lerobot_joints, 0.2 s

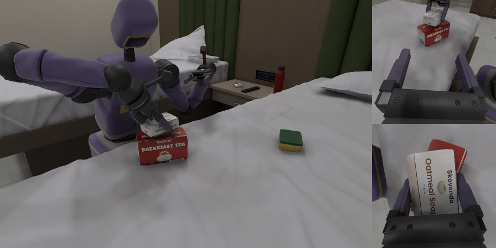R joints -24 131 54 117 -39 49 -46, 391 -52 110, 0 60 -80, 100 0 0, 60. L joints 10 28 74 141 -43 92 -31, 252 206 164, 48 -87 -7, -87 -47 -12, 68. Torso joints 19. Camera 889 -371 372, -70 58 -41, 64 77 -1
{"right_j1.pos": -24.2, "right_j2.pos": 131.4, "right_j3.pos": 53.9, "right_j4.pos": 116.5, "right_j5.pos": -39.2, "right_j6.pos": 49.0, "right_j7.pos": -46.1, "right_grip.pos": 89, "left_j1.pos": 10.1, "left_j2.pos": 28.2, "left_j3.pos": 74.2, "left_j4.pos": 140.7, "left_j5.pos": -42.7, "left_j6.pos": 92.3, "left_j7.pos": -31.1, "left_grip.pos": 100, "t1.pos": 19.1}

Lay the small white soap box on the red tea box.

{"right_j1.pos": -25.9, "right_j2.pos": 132.0, "right_j3.pos": 53.3, "right_j4.pos": 117.0, "right_j5.pos": -40.0, "right_j6.pos": 46.9, "right_j7.pos": -46.7, "right_grip.pos": 75, "left_j1.pos": 10.1, "left_j2.pos": 28.1, "left_j3.pos": 74.1, "left_j4.pos": 140.7, "left_j5.pos": -42.6, "left_j6.pos": 92.3, "left_j7.pos": -31.1, "left_grip.pos": 100, "t1.pos": 19.2}
